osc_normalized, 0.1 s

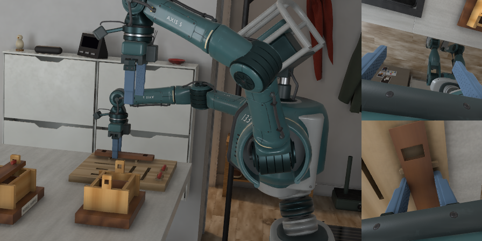R 582 -443 950, 0 0 -100, 1 -100 0, 39. L 377 335 1313, 0 0 -100, 0 -100 0, 110. Base. Camera 124 1651 1545, 11 -97 -21, -99 -12 7

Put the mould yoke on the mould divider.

[0.001, 0.004, 0.017, 0.000, 0.000, 0.000, 0.98, 0.000, 0.000, 0.000, 0.000, 0.000, 0.000, -1.00, 0.000, 0.000, 0.000]
